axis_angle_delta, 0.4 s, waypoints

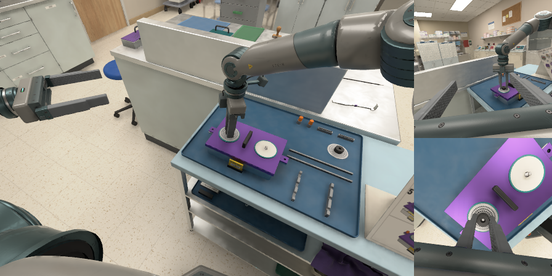R 612 107 83, 0 0 -100, -91 -41 0, 28. L 448 437 306, 72 -69 -7, -69 -72 4, 128. Base. Camera 128 29 600, 62 21 -76, 32 -95 0

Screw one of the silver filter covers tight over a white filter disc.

right position: -0.1 -0.1 -0.1; rotation: -0.24 0.08 -0.97 0.8; gripper: 4.0
left position: 0.0 0.0 0.0; rotation: 0.75 -0.66 0.01 0.1
base: 0.0 0.0 0.0
